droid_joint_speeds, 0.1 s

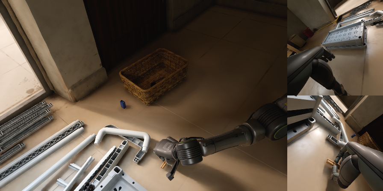R joints 40 -7 58 -38 -84 60, 747 -185 7, -10 -10 -99, 68 -73 0, 1, tips 21 41 127, 22 67 129, 7 52 87, -11 48 77, -25 46 69. L joints 27 15 126 12 -114 15, 593 264 228, 0 0 -100, -100 0 0, 114, tips 18 13 147, 25 -124 148, 5 -125 149, -15 -125 145, -33 -123 122. Torso joints 17. Camera 785 283 870, 3 -72 -69, -99 6 -10

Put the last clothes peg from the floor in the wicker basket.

[0.01, -0.01, 0.31, 0.00, -0.26, -0.19, 1.00, 0.000, 0.000, 0.000, 0.000, 0.000, 0.000, 0.001, 0.001, -0.021, 0.000, 0.000, -0.021, 0.006, 0.010, -0.018, 0.00, 0.00, 0.00, 0.00, 0.00, 0.00, 0.00, 0.000, 0.000, 0.000, 0.000, 0.000, 0.000, 0.000, 0.000, 0.000, 0.000, 0.000, 0.000, 0.000, 0.000, 0.000, 0.000]
